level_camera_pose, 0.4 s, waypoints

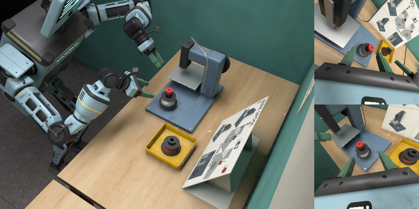R 5 979 985, 78 56 27, 32 0 -95, 70. L 53 955 1142, 62 64 -45, -23 -40 -89, 60. Base. Camera 1164, 3 74 68, 100 -4 0
R501745496578556527532500405070 L513739535562564455477460411060 B500500500

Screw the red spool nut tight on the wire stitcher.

done
